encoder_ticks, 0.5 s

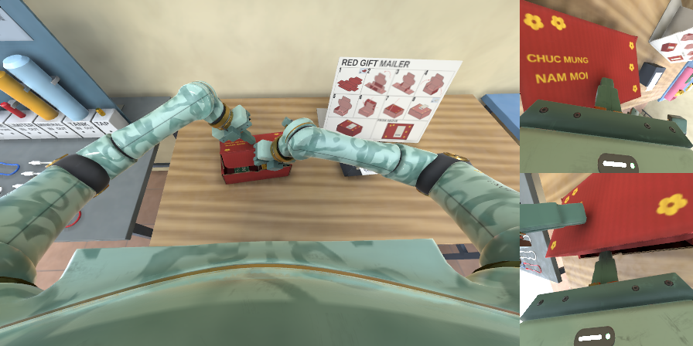R joints 54 31 -75 114 67 -75 96, 415 -4 129, 25 48 -84, 11 -88 -47, 0. L joints 55 26 -61 95 94 -81 84, 483 17 157, 8 -56 -82, 10 -82 57, 0. Torso joints 372. Base. Camera 118 -2 609, 47 -1 -88, -3 -100 0
2665,2402,1190,3343,2815,1191,3145,0,2679,2349,1355,3125,3117,1125,3008,0,372,0,0,2048

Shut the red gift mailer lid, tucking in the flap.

2623,2455,1185,3408,2770,1200,3160,0,2630,2349,1344,3126,3066,1166,2984,0,372,0,0,2048
